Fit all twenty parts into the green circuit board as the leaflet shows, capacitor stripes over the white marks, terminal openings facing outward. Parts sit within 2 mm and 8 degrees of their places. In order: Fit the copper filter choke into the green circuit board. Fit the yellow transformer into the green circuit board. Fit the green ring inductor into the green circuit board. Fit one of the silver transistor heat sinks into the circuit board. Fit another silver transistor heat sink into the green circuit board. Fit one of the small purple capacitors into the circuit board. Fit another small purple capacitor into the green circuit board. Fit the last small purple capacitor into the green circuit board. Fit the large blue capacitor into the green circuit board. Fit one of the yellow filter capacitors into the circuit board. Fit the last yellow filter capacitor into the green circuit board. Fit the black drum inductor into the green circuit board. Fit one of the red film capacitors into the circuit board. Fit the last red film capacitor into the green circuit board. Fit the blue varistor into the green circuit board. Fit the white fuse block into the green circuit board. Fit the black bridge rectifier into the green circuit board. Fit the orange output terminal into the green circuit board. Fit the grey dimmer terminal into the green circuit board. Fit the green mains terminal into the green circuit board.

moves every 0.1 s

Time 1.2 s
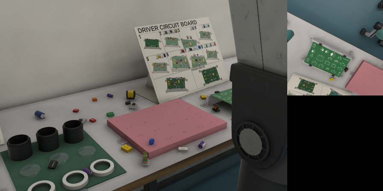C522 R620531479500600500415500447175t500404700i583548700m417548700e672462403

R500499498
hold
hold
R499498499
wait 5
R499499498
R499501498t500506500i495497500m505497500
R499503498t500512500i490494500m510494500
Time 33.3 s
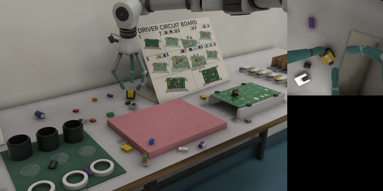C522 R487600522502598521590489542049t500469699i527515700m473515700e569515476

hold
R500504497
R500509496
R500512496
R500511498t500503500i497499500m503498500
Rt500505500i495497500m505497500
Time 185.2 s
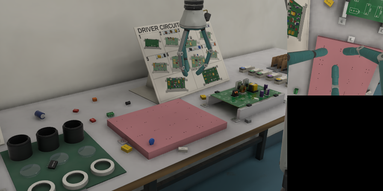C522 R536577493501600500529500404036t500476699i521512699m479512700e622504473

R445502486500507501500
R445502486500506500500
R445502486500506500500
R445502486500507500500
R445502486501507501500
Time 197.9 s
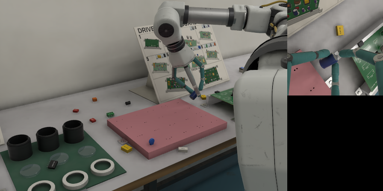C522 R547599503542586528585474453022t500481699i514508698m486509699e606534481

Re500485499
Re500482499
Re499479499
Re499477499
Re498474499
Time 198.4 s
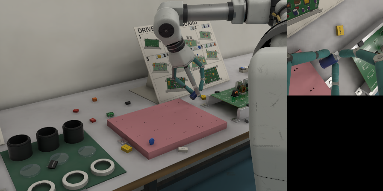C522 R547599503542586528585474453022t500481699i514508698m486509699e605526481

Re497472499
Re496471499
Re495471499
Re494471499
Re494471499
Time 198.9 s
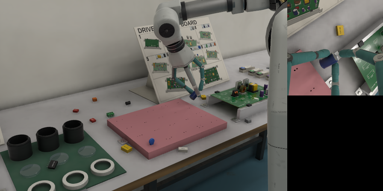C522 R547599503542586528585474453022t500481699i514508698m486509699e602513481

Re494474500
Re493475500
Re493476500
Re493478500
Re494481500
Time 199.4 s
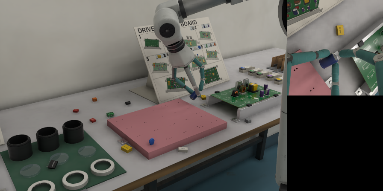C522 R547599503542586528585474453022t500481699i514508698m486509699e598501481

R501498499e496485500
Re496489500
R500497498
Re499494500
hold
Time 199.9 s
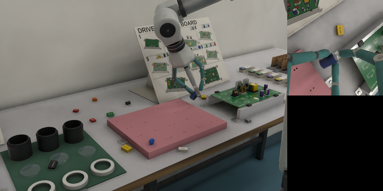C522 R547599503542586528585474453022t500481699i514508698m486509699e596496481

hold
hold
R500498499
hold
hold
R499502498500500502500
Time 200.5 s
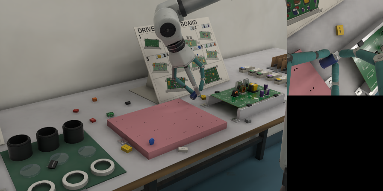C522 R547599503542586528585474453022t500481699i514508698m486509699e596495481

R497507498499500503500
R497511497498500503500e503509501
R497511497498500504500e505510501
R497506497496500507500
R497498497493500511500
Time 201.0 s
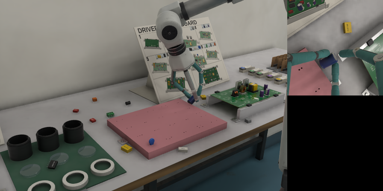C522 R545604502536590525586478454022t500481699i514508698m486509699e598498481

R498492497490500515500
R499490497488500518500
R499491497487500520500
R499492498486500521500
R498494497486500522500
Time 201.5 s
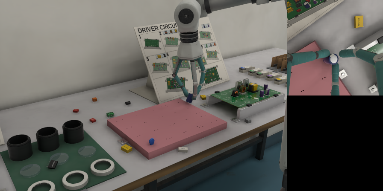C522 R542601500509599506590494457022t500481699i514508698m486509699e617504475

R498496497486500521500
R498498497487500519500e527510487
R498499498490500515500
R498499498494500510500
R499497498
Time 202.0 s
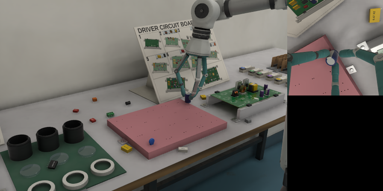C522 R540601499487599491590508457022t500481699i514508698m486509699e629508469

R503492500
R505485502
R506475502
R506469500500501500500
R511469498499506499500
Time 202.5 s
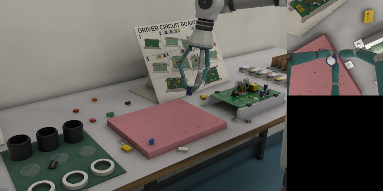C522 R542593500485598491589509456022t500481699i514508698m486509699e632509468

R519475496499512497500
R533484495499521495500
R546492493499530493500
R558496491499538492500
R565498490500544492500
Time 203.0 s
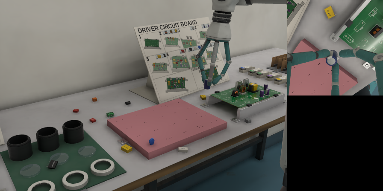C522 R556588498489599494570503429022t500481699i514508698m486509699e643513460

R568498490501547492500e539512460
R568499490501548492500e536512459
R565499490502547492500e533510459
R561499491503544493500e529508460
R552502492503537495500
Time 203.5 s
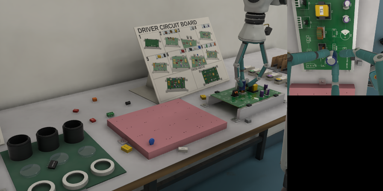C522 R586588495498600501508501400022t500481699i514508698m486509699e659518441

R540506494502529496500
R525513496501518497500
R512515498501510498500
R505512499
hold
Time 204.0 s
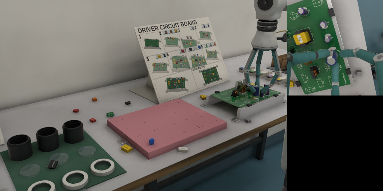C522 R598593494502600503480503402022t500481699i514508698m486509699e664518433

R500501499
hold
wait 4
R498499500e498505502
Re498504502
hold
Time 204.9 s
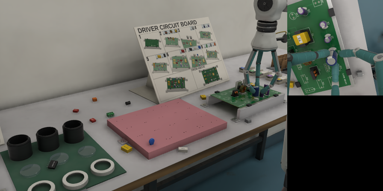C522 R597594494502600503480503402022t500481699i514508698m486509699e664519434

hold
R499498499
hold
hold
R500500498501502503500t500505499i497498500m504495499
R501501497502505505500i496498499m505494498
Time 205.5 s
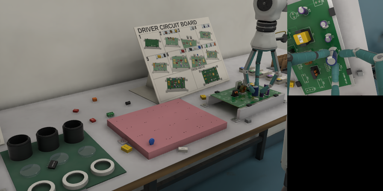C522 R597594494502600503480504402022t500481699i514508698m486509699e664519433

R502503496503506506500
R502503497503506506500
R501503498
hold
hold
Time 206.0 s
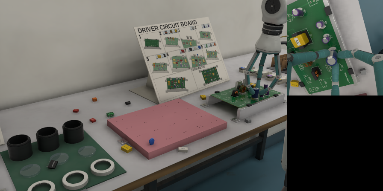C522 R597595494495600507472505404018t500482699i510506697m486509699e666522428

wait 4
R500498499
hold
hold
R500499499
hold
hold
R500501499
R500503499
hold
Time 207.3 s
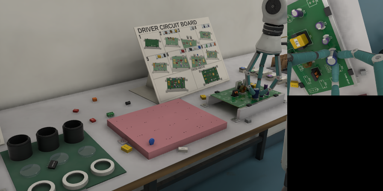C522 R598596494495600507472505404018t500482699i510506697m486509699e667522427

hold
hold
hold
R499500499
R499501499t500504499m503495499
R499501499t500501500m501498500
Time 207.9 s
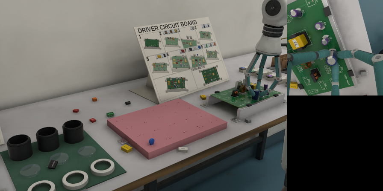C522 R598597494495600507472505404019t500482699i510506697m486509700e667522427

R500500498t500499500i501500500m499500500
Rt500498500i501501500m499501500
Rt500498500i502501500m498501500
Rt500498500i503502500m498501500
Rt500497500i504503500m496502500
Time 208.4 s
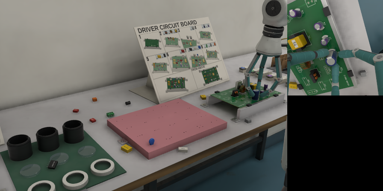C522 R598597493495600507472505404025t500479699i513508697m483510700e667522427

Rt500498500i506503501
Ri506503502
hold
Ri503502501
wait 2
R499491499e499503501
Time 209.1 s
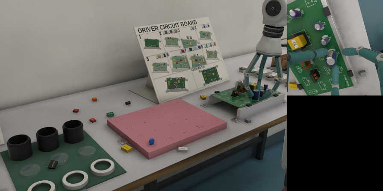C522 R598597493495600507472505404033t500477699i520512699m480512700e667522427

R499483500500499500500
R497474500500498500500
R494470502500497498500t500498500i502501500m498501500
R484478507500492494500e488490527
R473490513500485489500
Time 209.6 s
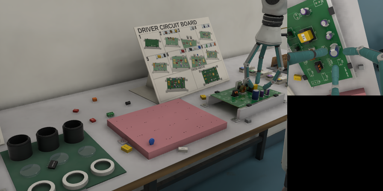C522 R596588494497600507476506403036t500476699i522513699m479513700e665520430

R458504522500476483500
R446512528498470478500e439471583
R438517533496465475500e417472589
R434519535493463473500
R436518536491463473500
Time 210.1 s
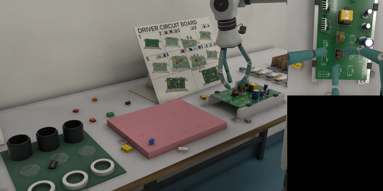C522 R579592505522597506516503401038t500475699i522513699m478513700e638509464

R440518534489465474500
R450518528490471479500
R461518521491478484500
R477518512495487490500
R488518506497493495500e467503506
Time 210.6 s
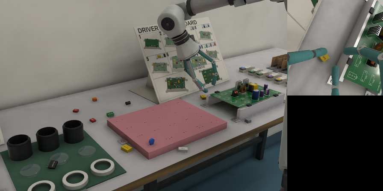C522 R558600519550586508554476419038t500475699i522513699m478513700e598505481

R496513502
hold
hold
hold
hold
hold
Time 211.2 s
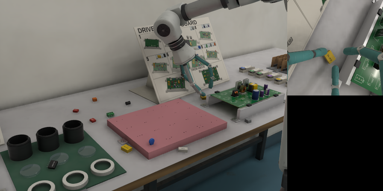C522 R556604520552585508556473422038t500475699i522513699m478513700e594506481

R501498498
R502498498
hold
hold
hold
R500504498
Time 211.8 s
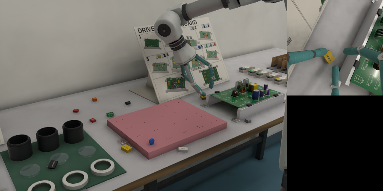C522 R557604520552585508556474422038t500475699i522513699m478513700e595506481

R500509498
R500512498
R500511499t500502500i498499500m503498500
R500507499t500505500i496497500m505497500
Rm505497500
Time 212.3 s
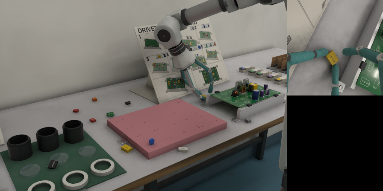C522 R557609520552585508556473422033t500477699i520512699m481511700e593507481

Rt500504500i496497500
Rt500501499i498499499m503497498
R501499498
hold
Rt500501500m501498500
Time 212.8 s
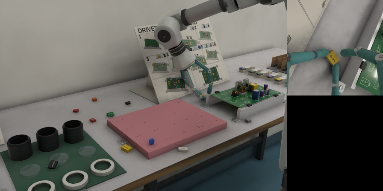C522 R557609520552585508556474422027t500479699i517509699m483511699e593507481

hold
hold
R500491499
R500484498501501500500
R497481498501503501500
